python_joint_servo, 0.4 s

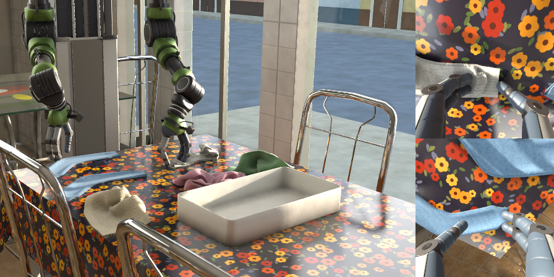R joints 18 -15 93 21 -111 32, 291 -251 851, 3 0 -100, 67 -75 2, 59, tips 0 -39 145, 12 38 147, -12 38 147. L joints -12 -4 74 43 -60 93, 406 89 799, 0 1 -100, 17 -98 -1, 42, tips 0 29 145, 12 -30 147, -12 -30 146. Torso joints 813. Base. Camera 2038 -905 1391, -79 55 -26, 56 83 2
right.servo_j([0.313, -0.266, 1.628, 0.360, -1.942, 0.553])
right.gripper.move(0.059)
right.move_thumb(0.000, -0.039, 0.145)
right.move_index(0.012, 0.038, 0.147)
right.move_middle(-0.012, 0.038, 0.147)
left.servo_j([-0.205, -0.069, 1.284, 0.742, -1.055, 1.623])
left.gripper.move(0.042)
left.move_thumb(0.000, 0.029, 0.145)
left.move_index(0.012, -0.030, 0.147)
left.move_middle(-0.012, -0.030, 0.146)
torso.move(0.813)
base.move(0.000, 0.000, 0.000)

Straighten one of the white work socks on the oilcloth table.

left.servo_j([-0.183, -0.074, 1.284, 0.750, -1.065, 1.600])
left.gripper.move(0.028)
left.move_thumb(0.000, 0.021, 0.145)
left.move_index(0.012, -0.022, 0.146)
left.move_middle(-0.012, -0.024, 0.147)
